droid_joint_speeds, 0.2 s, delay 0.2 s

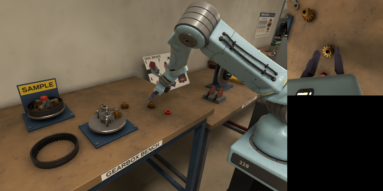R joints 39 53 -62 119 -54 -66 -92, 183 -525 59, 32 -47 -82, -83 -56 0, 40. Torso joints 515. Base. Camera 741 65 431, -58 -70 -42, -77 64 1

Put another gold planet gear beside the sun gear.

[-0.02, 0.11, 0.08, 0.06, 0.22, 0.05, -0.14, 0.44, 0.000, 0.000, 0.000, 0.00]
